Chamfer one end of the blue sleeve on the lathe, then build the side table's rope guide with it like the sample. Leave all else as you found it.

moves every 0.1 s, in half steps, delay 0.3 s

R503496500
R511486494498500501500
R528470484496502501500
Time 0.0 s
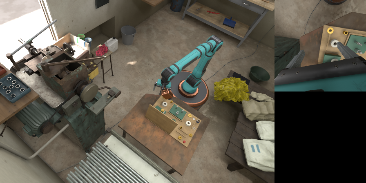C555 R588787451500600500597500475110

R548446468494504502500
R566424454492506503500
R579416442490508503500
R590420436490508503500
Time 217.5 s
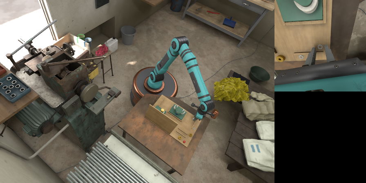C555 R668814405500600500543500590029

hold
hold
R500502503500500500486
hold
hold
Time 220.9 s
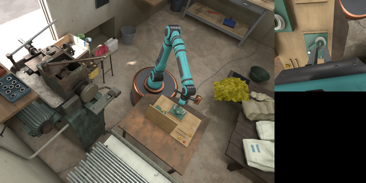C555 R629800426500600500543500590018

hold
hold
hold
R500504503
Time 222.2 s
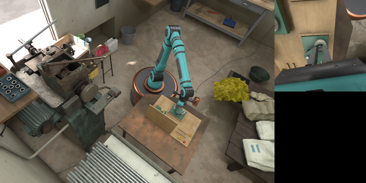C555 R629805427500600500543500590018

hold
hold
R500486500500502500500
R503464498500504500500
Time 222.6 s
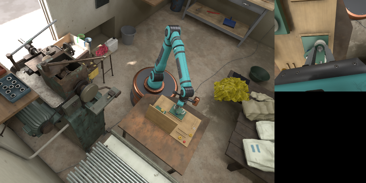C555 R629805427500600500543500590029

R520456477500506500500
R547466446500508500500
R571484418500510500500
R581494402500510500500
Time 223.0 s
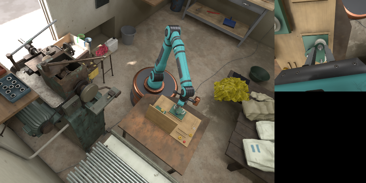C555 R629802426500600500545500589029

R583498401499510498500
R584498402499510498500
R586498401499510498500
R586498401499510498500
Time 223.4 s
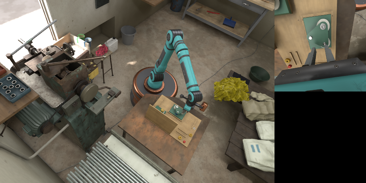C555 R643799409500600501551500586029

R579512406499510498500
R571534418499510498500
R550554441
R528564468500504500500
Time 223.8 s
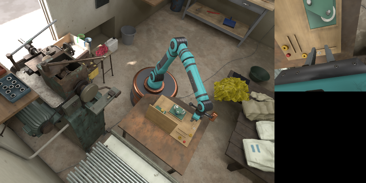C555 R656799393500600501555499583029

R510552490
R500530500
hold
hold
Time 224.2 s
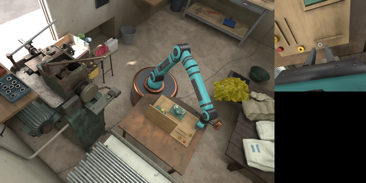C555 R665809383500600501559499581029

hold
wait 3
R500508503
R500518503
R500526503
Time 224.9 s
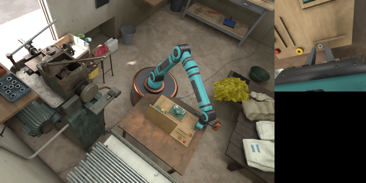C555 R664812383500600501559499581029

R500524503497500500500
R500514503
hold
R500500503500500500500
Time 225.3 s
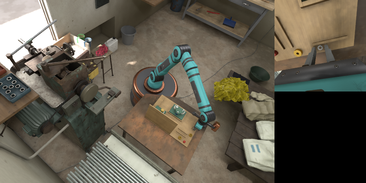C555 R664816383500600501559499581029

hold
hold
R498500501500500500486
hold
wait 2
